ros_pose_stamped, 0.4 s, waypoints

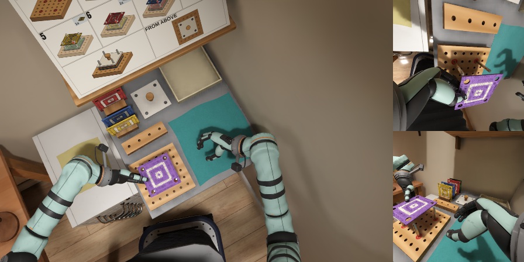R 429 -161 135, -25 59 -77, 92 39 0, 30, tips 13 18 105, 18 60 105, 4 61 105. L 384 35 107, -34 -94 0, 1 0 100, 0, tips 12 -32 104, 20 -44 105, 5 -45 105. Base. Camera 275 -95 1147, 22 -5 -97, -19 -98 1
right_pose: {position: {x: 0.4295, y: -0.1609, z: 0.1354}, orientation: {x: -0.518, y: -0.785, z: -0.189, w: 0.284}}
right_gripper: {position: 0.0298}
right_thumb: {thumb_x: 0.0128, thumb_y: 0.0182, thumb_z: 0.1046}
right_index: {index_x: 0.0177, index_y: 0.0603, index_z: 0.1049}
right_middle: {middle_x: 0.0037, middle_y: 0.0609, middle_z: 0.1049}
left_pose: {position: {x: 0.3839, y: 0.0352, z: 0.1073}, orientation: {x: 0.696, y: -0.122, z: -0.126, w: 0.696}}
left_gripper: {position: 0.0000}
left_thumb: {thumb_x: 0.0121, thumb_y: -0.0322, thumb_z: 0.1041}
left_index: {index_x: 0.0201, index_y: -0.0444, index_z: 0.1054}
left_middle: {middle_x: 0.0049, middle_y: -0.0453, middle_z: 0.1046}
base: {forward: 0.0000, left: 0.0000, turn_left: 0.000}

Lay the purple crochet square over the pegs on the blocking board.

right_pose: {position: {x: 0.4294, y: -0.1607, z: 0.1354}, orientation: {x: -0.517, y: -0.785, z: -0.189, w: 0.284}}
right_gripper: {position: 0.0303}
right_thumb: {thumb_x: 0.0129, thumb_y: 0.0183, thumb_z: 0.1047}
right_index: {index_x: 0.0177, index_y: 0.0606, index_z: 0.1049}
right_middle: {middle_x: 0.0037, middle_y: 0.0609, middle_z: 0.1048}
left_pose: {position: {x: 0.3866, y: 0.0342, z: 0.0917}, orientation: {x: 0.711, y: -0.106, z: -0.125, w: 0.683}}
left_thumb: {thumb_x: 0.0145, thumb_y: -0.0465, thumb_z: 0.0982}
left_index: {index_x: 0.0180, index_y: -0.0362, index_z: 0.1022}
left_middle: {middle_x: 0.0047, middle_y: -0.0394, middle_z: 0.1019}
